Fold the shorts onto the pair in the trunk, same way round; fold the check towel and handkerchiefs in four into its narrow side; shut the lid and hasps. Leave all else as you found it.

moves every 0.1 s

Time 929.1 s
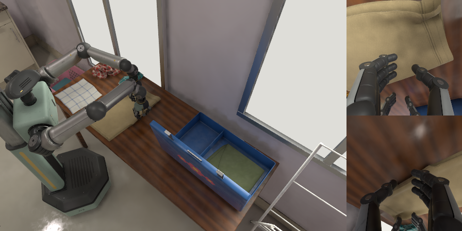C553 R449843510497600507406500467031t500475645i523524646m500524646r477524647e402754447 L437843546503600492594500533032t500526645i523476646m500476646r477476647e361760569

R505501499501497500500e503508503 L503500494500496500500e504498489
R502500499 Le503500494
hold
hold
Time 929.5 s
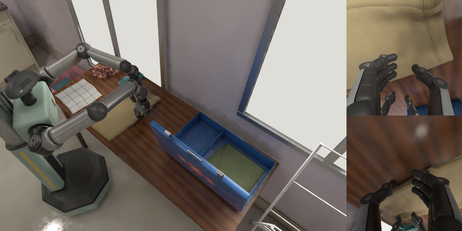C553 R451843510497600508406500465031t500475645i523524646m500524646r477524647e403756447 L438843545504600492594499535032t500526645i523476646m500476646r477476647e362759567

hold
hold
R498499500
hold
hold
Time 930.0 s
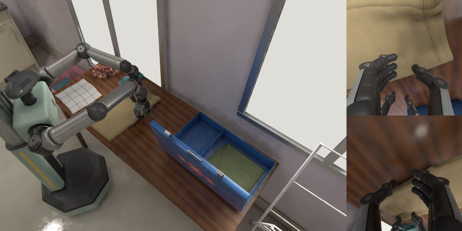C553 R451843510497600508406500465031t500475645i523524646m500524646r477524647e403756447 L438843545503600492594499535032t500526645i523476646m500476646r477476647e362759567

hold
B501497503
B505490512
B510479525
